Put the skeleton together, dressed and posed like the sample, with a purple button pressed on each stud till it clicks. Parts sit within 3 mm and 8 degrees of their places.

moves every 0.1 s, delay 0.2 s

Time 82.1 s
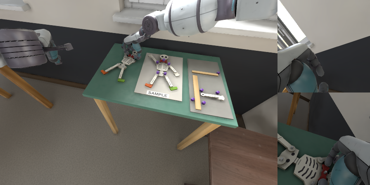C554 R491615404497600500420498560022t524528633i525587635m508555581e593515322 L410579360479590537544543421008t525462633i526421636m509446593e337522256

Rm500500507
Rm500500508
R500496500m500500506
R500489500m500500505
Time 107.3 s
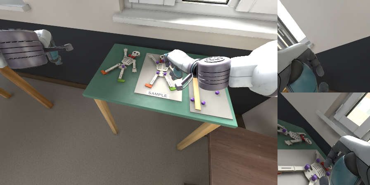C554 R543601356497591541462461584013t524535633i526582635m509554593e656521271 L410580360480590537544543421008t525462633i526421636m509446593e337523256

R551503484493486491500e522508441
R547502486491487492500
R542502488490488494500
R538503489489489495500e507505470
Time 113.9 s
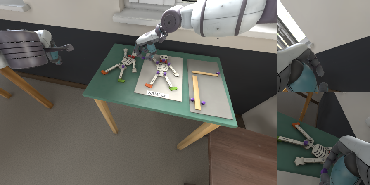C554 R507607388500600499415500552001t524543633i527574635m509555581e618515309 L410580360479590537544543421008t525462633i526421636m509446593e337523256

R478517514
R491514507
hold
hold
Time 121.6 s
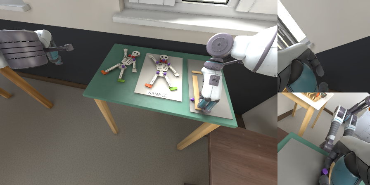C554 R575618318501600500471500404008t524538632i526578634m508554588e655532274 L410580360479590537544543421008t525462633i526421636m509446593e337522256

Rt500502500m500500496
Ri500498500m500500496
hold
Rt500501500m500501498
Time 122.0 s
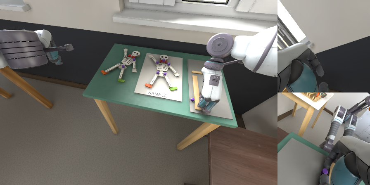C554 R576618318501600500471500404006t524539632i526578634m508554584e655532274 L410580360479590537544543421008t525462633i526421636m509446593e337522256

Rt500502500i500499501
hold
Ri500498501
Rt500502500i500498500
hold
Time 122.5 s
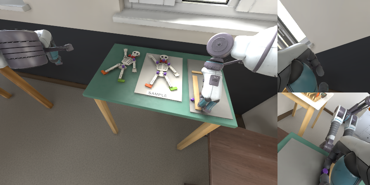C554 R576618318501600500471500404004t524541632i527576634m508555581e655532274 L410580360479590537544543421008t525462633i526421636m509446593e337522256

Ri500498500
Rt500502499
R500500500
R500497500t500503499i500498500e500495500
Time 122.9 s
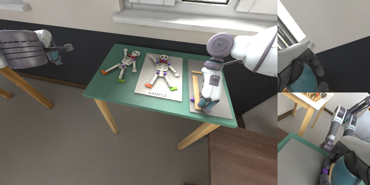C554 R576618318501600500471500404003t524542633i527575634m508555581e655532274 L410580360479590537544543421008t525462633i526421636m509446593e337522256

R500494500
R500489500i500497499
R498484502
R490477511500505500500
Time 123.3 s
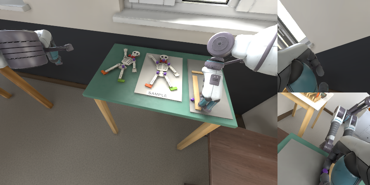C554 R576618318501600500471500404002t524542632i527574635m508555581e655531273 L410580360479590537544543421008t525462633i526421636m509446593e337522256

R479473521500511500500
R469480531500516500500e484491523
R464491536500519500500e481495527
R462499539500520501500e479499528
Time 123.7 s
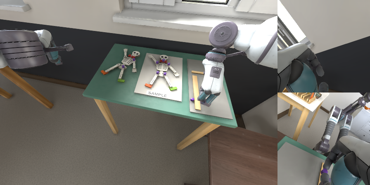C554 R572609322501600500465500406002t524543632i527574635m508555581e654529276 L410580360479590537544543421008t525462633i526421636m509446593e337523256

R462501539500520501500e479500526
R462500539501520501500e478499525
R462501538501521500500e479500523
R462501538501521501500e479501522
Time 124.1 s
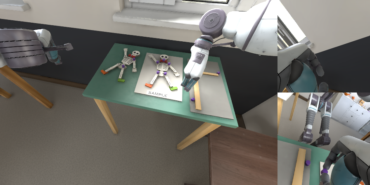C554 R557606337501600499442500419002t524543632i527574635m508555581e646527287 L410580360479590537544543421008t525462633i526421636m509446593e337522256

R462502538501521501500
R462500539501520501500
R462501539501520501500e477502521
R462500539501521501500e476498520
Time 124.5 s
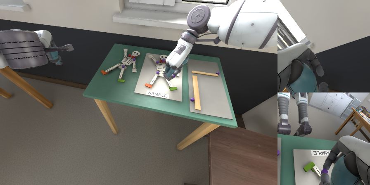C554 R542607352501600499421500439002t524543632i527574635m508555581e636527297 L410580360479590537544543421008t525462633i526421636m509446593e337522256

R462501539501521500500e475497519
R461499539502521500500e474497519
R461502538502520500500e473500519
R462501539502520501500e473499518
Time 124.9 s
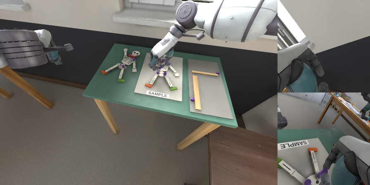C554 R529606366501600498408500460002t524543632i527574635m508555581e626527305 L410580360479590537544543421008t525462633i526421636m509446593e337522256

R462500539501521501500e470495518
R462501539501521501500e468492517
R462501539501521500500
R462501539502521500500
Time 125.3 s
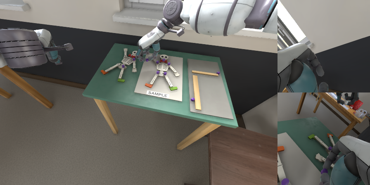C554 R512606383500600499400500490002t524543632i527574635m508555581e614525313 L410580360479590537544543421008t525462633i526421636m509446593e337522256

R464503537502520500500
R471508530502516500500
R480513522502511500500e476499509
R490512511
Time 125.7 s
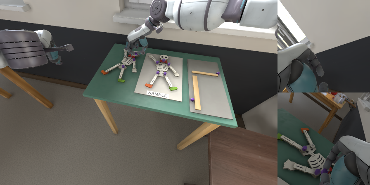C554 R496607399500600499402500518002t524543632i527574635m508555581e599524320 L410580360479590537544543421008t525462633i526421636m509446593e337522256

R497506505501502500500
hold
hold
R500500499
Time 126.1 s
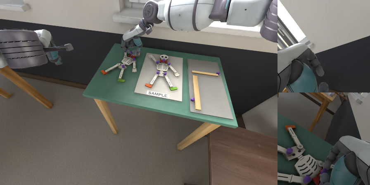C554 R491610404500600499404500528002t524543632i527574635m508555581e592524323 L410580360479590537544543421008t525462633i526421636m509446593e337522256

R500502500
R500505500501500500500
R500508500
R500507500
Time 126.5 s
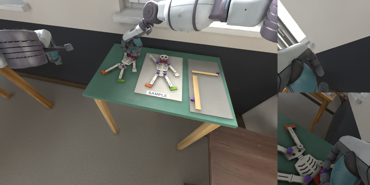C554 R491611404500600500404500528002t524543632i527574635m508555581e592524323 L410580360479590537544543421008t525462633i526421636m509446593e337522256

R500506500
R500506500
R500506500
hold
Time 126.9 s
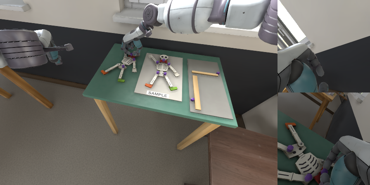C554 R491613404500600500404500528002t524543632i527574635m508555581e592525323 L410580360479590537544543421008t525462633i526421636m509446593e337522256

hold
hold
Rt500501500i500498499
Rt501500500i500499500
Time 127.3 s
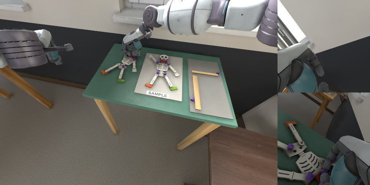C554 R491614405500600500404500528002t524543632i527574635m508555581e592526323 L410580360479590537544543421008t525462633i526421636m509446593e337522256

Rt500499500i500501500
hold
R500501500t500499500i500502500
Rt500499500i500502500
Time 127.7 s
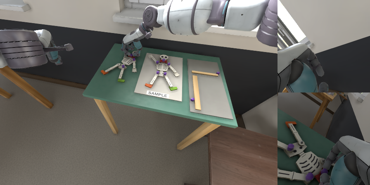C554 R491614404500600500404500528002t524542633i527574635m508555581e592526323 L410580360479590537544543421008t525462633i526421636m509446593e337522256

Rt500496500i499504500
hold
hold
Rt500499500
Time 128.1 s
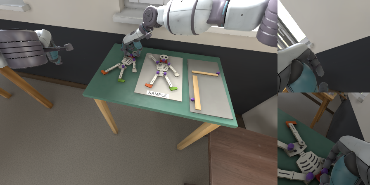C554 R491615404500600500404500528005t524540633i527577635m508555581e592526323 L410580360479590537544543421008t525462633i526421636m509446593e337522256

R500496500
R500489500
R505481494502497501500t500498500i500502500m500499503e511487495
R514477484506492502500m500499507
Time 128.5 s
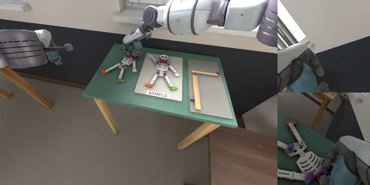C554 R491614404500600500404500528009t524537633i526579635m508555581e592526323 L410580360479590537544543421008t525462633i526421636m509446593e337522256

R523479474509487502500i500502500m500499509
R527487469510484502500t500498501m500500507
R528494468510483501500m500500505e544504479
R528497468510482500500e541503478
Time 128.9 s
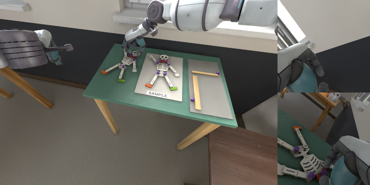C554 R496607399498600508402497519011t524536632i526581635m508554587e602522319 L410580360480591537544543421008t525462633i526421636m509446593e337523256

R528497467510482499500m500500502e539503477
R529496466509482498500e536504477
R530498465507482496500e532503478
R531499465505481495500e527501480
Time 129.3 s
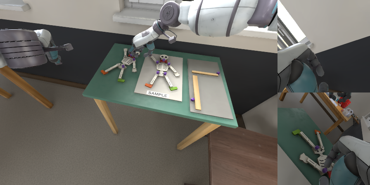C554 R506604387495597522400496494013t524535633i526581635m508554592e619522310 L410580360480590537544543421008t525462633i526421636m509446593e337522256

R531500466503481494500e524500481
R531500465502481493500e521498482
R531500465501481493500e519498483
R531499465500480493500e517497484
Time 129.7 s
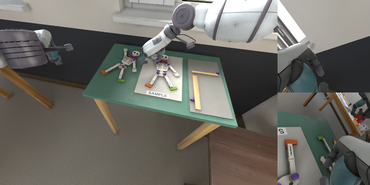C554 R518603374494595529405503469013t524534633i526581635m508554593e631523301 L410580360480590537544543421008t525462633i526421636m509446593e337522256

R532501465499480492500e517498484
R531500466499481492500e514494485
R531502466498481492500
R530500467496482492500
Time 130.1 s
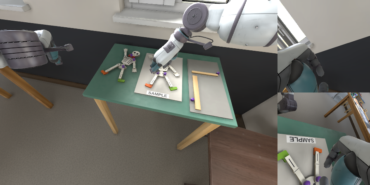C554 R531603360495595530417513446013t524534633i526581635m508554593e639522294 L410580360479590537544543421008t525462633i526421636m509446593e337522256

R531504467493482492500
R529503469492482492500e504498495
R528504471490482493500e504499496
R527504471489483495500e501498498
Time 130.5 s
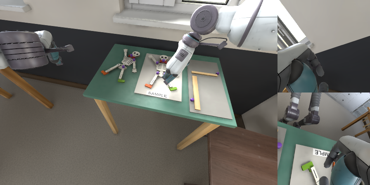C554 R543604346497597525435518426013t524534633i526581635m508554593e644522289 L410581360479590537544543421008t525462633i526421636m509446593e337523256

R527505472488483496500 Le499502499
R527506473488483497500
R524514476489485497500
R517518484492489498500e499506502
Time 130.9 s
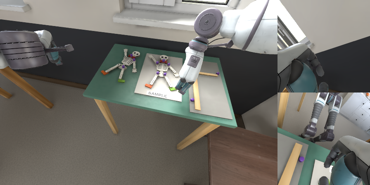C554 R554606334499599513456511411013t524534633i526581635m508554593e646522286 L410580360480590538544543421008t525462633i526421636m509446593e337523256

R510518490494493499500
R504511495497497499500
hold
R500500500
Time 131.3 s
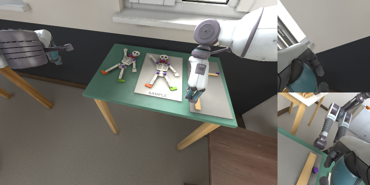C554 R561611326500600501471501404013t524534633i526581635m508554593e646524286 L410580360479590537544543421008t525462633i526421636m509446593e337523256

hold
R501500500
R504503497
R508506494
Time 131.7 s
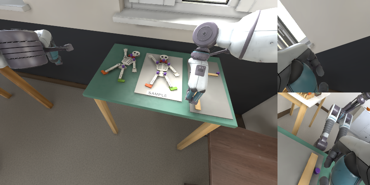C554 R562612325500600500472500404013t524534633i526581635m508554593e646525286 L410580360479590537544543421008t525462633i526421636m509446593e337523256

R508509494
R505510496t500502500i500499500
R502510499t501502499i500498500m500500499
R500510500t500501500i500499500m500500501
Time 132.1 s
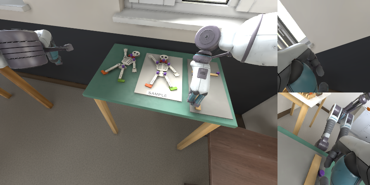C554 R564615324500600500472500404013t524535633i526581635m508554593e648526284 L410580360479590537544543421008t525462633i526421636m509446593e337523256

Rt500501500i500499500m500500499
Rm500500501
R500500500
Rt500502500i500497501
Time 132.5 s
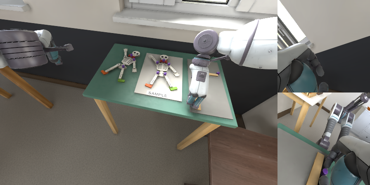C554 R564618323500600500472500404011t524536633i526580635m508554592e648528284 L410580360479590537544543421008t525462633i526421636m509446593e337523256

Rt500504500i500496501
Ri500496501
Rt500504500i501495500
Ri501495500
Rt500503500i501495500
